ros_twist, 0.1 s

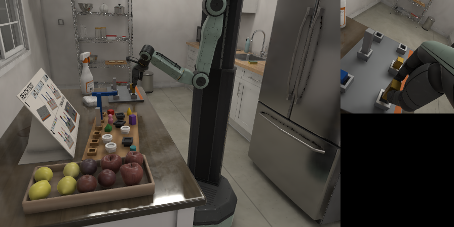R 176 -440 1014, 11 -16 -98, -80 -59 1, 5, tips 20 39 148, 22 73 150, 8 54 76, -13 52 67. Base. Camera 1481 362 1462, -85 -36 -39, -40 91 4

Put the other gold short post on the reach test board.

twist: {linear: {x: 0.003, y: -0.001, z: -0.011}, angular: {x: -0.11, y: 0.11, z: 0.06}}
gripper: {position: 0.000}
thumb: {thumb_x: 0.000, thumb_y: 0.000, thumb_z: 0.000}
index: {index_x: 0.000, index_y: 0.000, index_z: 0.000}
middle: {middle_x: 0.000, middle_y: 0.000, middle_z: 0.000}
ring: {ring_x: 0.000, ring_y: 0.000, ring_z: 0.000}
cmd_vel: {linear: {x: 0.000, y: 0.000}, angular: {z: 0.00}}
